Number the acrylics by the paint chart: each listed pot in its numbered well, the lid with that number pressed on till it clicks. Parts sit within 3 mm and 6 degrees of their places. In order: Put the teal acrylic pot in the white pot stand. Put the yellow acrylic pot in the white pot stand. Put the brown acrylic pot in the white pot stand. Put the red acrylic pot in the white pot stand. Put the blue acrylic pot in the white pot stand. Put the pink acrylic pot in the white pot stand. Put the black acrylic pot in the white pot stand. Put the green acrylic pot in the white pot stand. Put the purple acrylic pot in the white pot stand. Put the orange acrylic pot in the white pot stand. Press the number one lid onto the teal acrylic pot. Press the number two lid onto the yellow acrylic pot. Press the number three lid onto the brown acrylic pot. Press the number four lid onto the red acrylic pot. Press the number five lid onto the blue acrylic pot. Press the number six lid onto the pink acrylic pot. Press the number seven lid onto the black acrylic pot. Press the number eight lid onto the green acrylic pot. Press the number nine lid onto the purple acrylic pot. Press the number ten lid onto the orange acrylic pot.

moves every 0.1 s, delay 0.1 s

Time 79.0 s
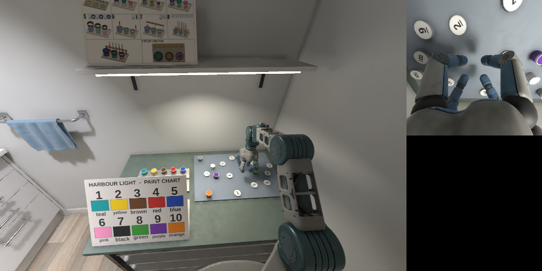C536 R569673404500600500424500565047t500467657i533500657m500533657r467500657e571580338

R534508506
R522510503
R510507501
hold
hold
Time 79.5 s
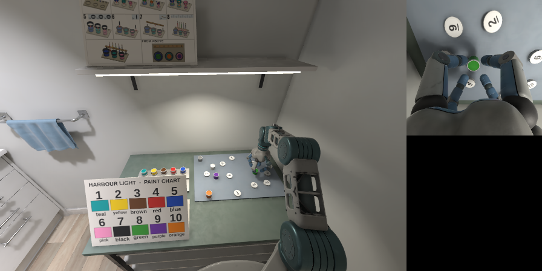C536 R582677406500600500424500565047t500467657i533500657m500533657r467500657e576583340

hold
R500507501t500501500i498500500m500498500r502500500
R500513501t500504499i493500498m500493498r507500498
R500516500t500501500i499500500m500498500r502500500
R500514500t500504499i495500498m500494498r506500498
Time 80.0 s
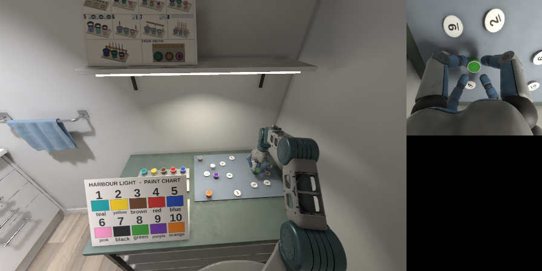C536 R582680406500600500424500565041t500469657i530500656m500530656r470500657e576585341

R500509500t500503501i498500501m500498501r502500501
R500504500
Rt500503501m500499502r502500502
Rt500505500i497500501m500497501r503500501
Rt500505500i496500500m500496500r505500500
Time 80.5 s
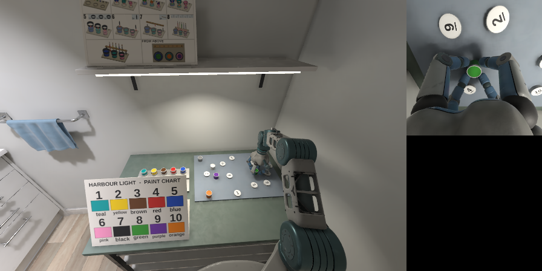C536 R582684406500600500424500565035t500473658i527500657m500527657r474500658e576586342

Rt500505500i496500500m500495500r506500500
R500499500i495500500m500495500r506500500
R500494500t500502499i499500500m500498499r502500499
R498487500t500504498i494500498m500493497r506500497
R491478498t500507496i490500495m500489494r511500494
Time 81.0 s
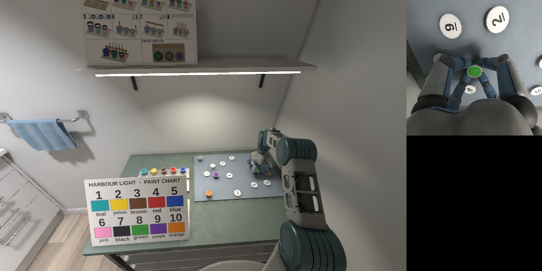C536 R582682406500600500424500566029t500477658i524500658m500524658r477500659e576585341

R482475495t500509496i488500494m500487494r513500494
R467481492
R454489488t500506497i491500496m500490495r510500495
R447496487t500505498i493500497m500492496r508500496
R447499486t500506498i492500497m500490496r510500496e478493492
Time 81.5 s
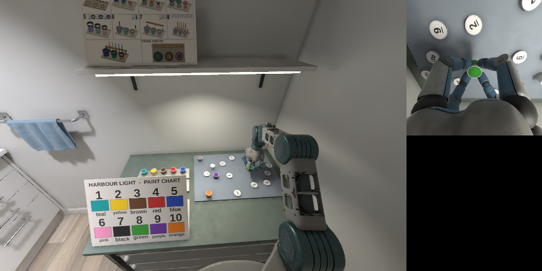C536 R566673402500600500424500566027t500478657i523500657m500523657r478500657e567577336

R447500486t500507497i490500496m500489495r511500495
R448500486t500508497i489500495m500488495r512500495
R447500487
R447501487
R447500487
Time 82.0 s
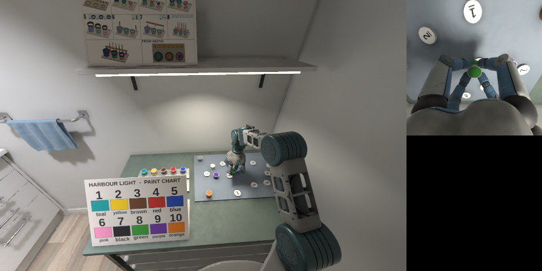C536 R538673394500600500425500566027t500478657i523500657m500523657r478500657e554574333

R447500487
R447500489
R446501490
R446501491500500501500
R446501492e473508502
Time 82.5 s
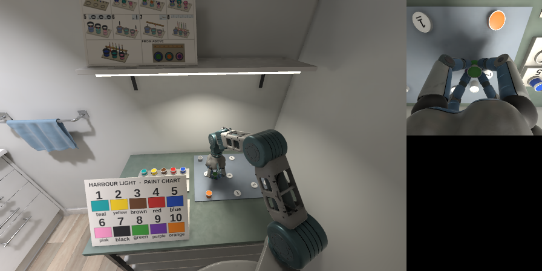C536 R509674388500600500425500566027t500478657i523500657m500523657r478500657e539574333

R446501493
R446502494
R446502495
R446502496t500506497i490500495m500489495r511500495
R446501496t500505498i493500497m500492497r508500496
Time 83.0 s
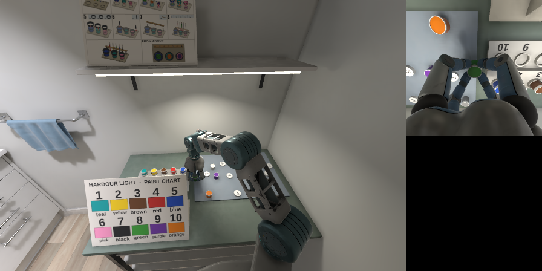C536 R481674385500600500425500566027t500478657i523500657m500523657r478500657e521579336

R445501495
R446502495
R447502496
R448502496
R452502496i492500497m500491496r509500496e465520502
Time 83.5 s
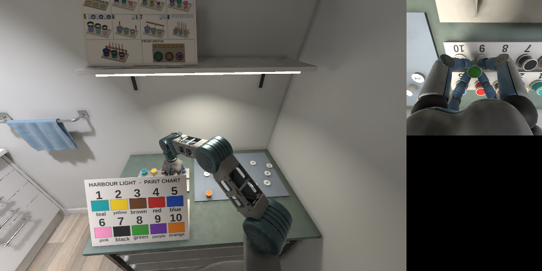C536 R452675382500600500425500566027t500478657i523500657m500524657r477500657e501587338

R463504497
R477505498
R489503499
R496501500
hold
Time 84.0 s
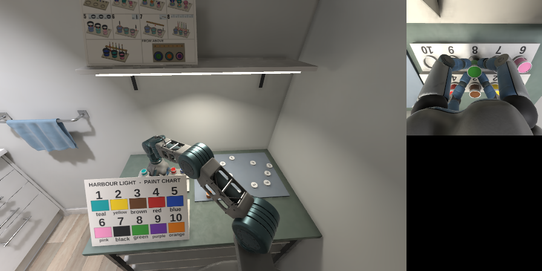C536 R438677381500600500425500566027t500478657i523500657m500523657r477500657e492592338

hold
R501504500
R501508499
R501511500
R501511500t500504499i494500498m500494498r506500498
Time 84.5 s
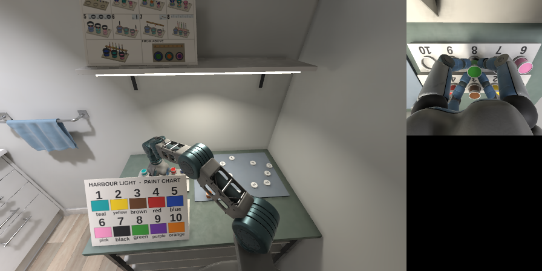C536 R438679381500600500424500566027t500478657i523500657m500523657r477500657e492593338

Rt500501499i498500499m500498499r502500499
Rt500499500i501500500m500501500r499500500
Rt500497500i503500500m500503500r497500500
Rt500495500i505500500m500505500r495500500
Rt500490500i510500500m500510500r490500500
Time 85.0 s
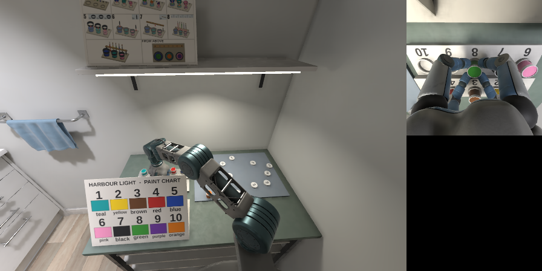C536 R438682381500600500424500566031t500475657i525500657m500526657r475500657e492594338

Rt500492500i507500500m500507500r492500500
Rr495500500
R500498500
R500493501r498500500
R503486501
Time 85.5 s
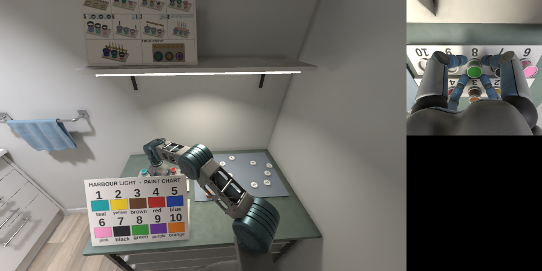C536 R438681381500600500425500566047t500467657i533500657m500533657r468500657e492593338

R514482502
R528482505500501500500
R543487508500502500500
R552493510500503500500
R556497510499503499500
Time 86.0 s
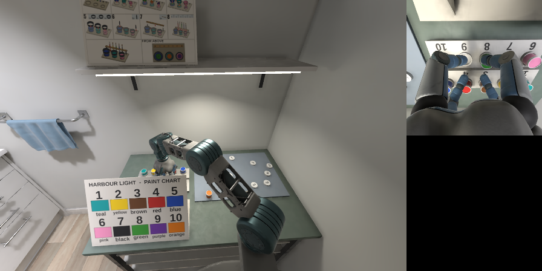C536 R452673384499600501426499567047t500467657i533500657m500533657r467500657e505584337

R556498510499503499500e538489500
R555498510500504500500e538492500
R556498511500504500500
R556498511499504500500
R556499511499504500500
